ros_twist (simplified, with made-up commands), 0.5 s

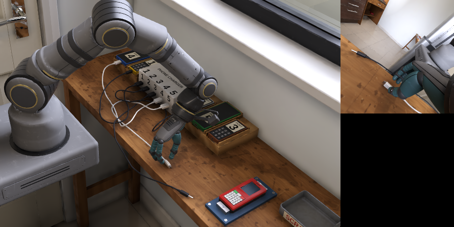R 323 -190 828, -4 -7 -100, -100 9 3, 19, tips 12 24 104, 18 55 105, 4 55 105. Base. Camera -267 -941 1689, 50 63 -60, 81 -59 5

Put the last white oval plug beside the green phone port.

twist: {linear: {x: 0.000, y: 0.003, z: 0.002}, angular: {x: -0.04, y: 0.02, z: 0.00}}
gripper: {position: 0.020}
thumb: {thumb_x: 0.000, thumb_y: 0.000, thumb_z: 0.000}
index: {index_x: 0.000, index_y: 0.000, index_z: 0.000}
middle: {middle_x: 0.000, middle_y: 0.000, middle_z: 0.000}
cmd_vel: {linear: {x: 0.000, y: 0.000}, angular: {z: 0.000}}
